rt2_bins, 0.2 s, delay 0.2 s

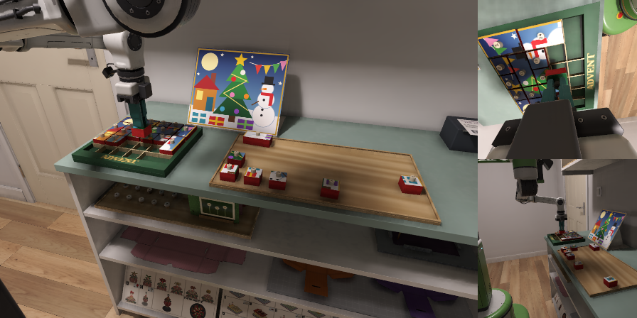R 597 255 108, 0 0 -100, -100 0 0, 12. Base. Camera -86 -238 467, 82 23 -52, 27 -96 0

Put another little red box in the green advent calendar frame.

0 127 138 125 128 128 128 255 128 128 128
